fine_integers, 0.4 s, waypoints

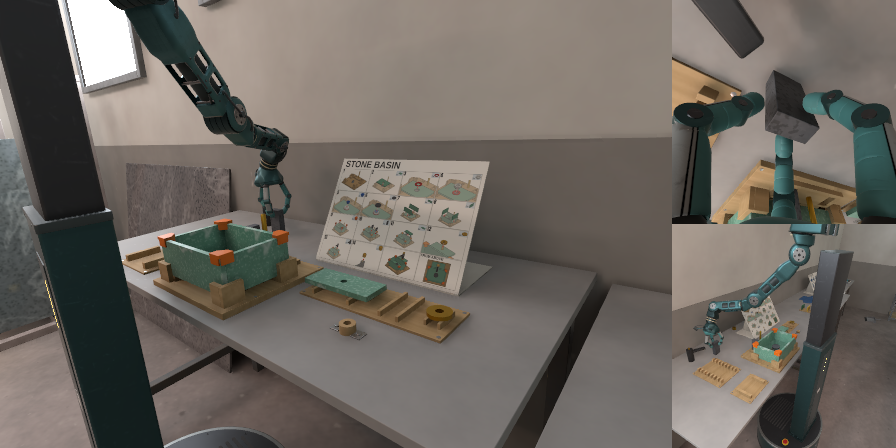R 494 267 84, 2 -11 -99, 17 -98 11, 41, tips 0 -29 153, 25 14 152, -25 14 153. Base. Camera -208 -868 383, 63 73 -26, 74 -66 -7
49382,26681,8449,30237,2560,161,4129,0,-2938,15270,2492,1439,15224,-2484,1434,15264,0,0,0

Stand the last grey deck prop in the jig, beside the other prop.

49380,26686,8504,30247,2557,181,1942,0,-1638,15270,1520,876,15227,-1407,819,15267,21,0,2
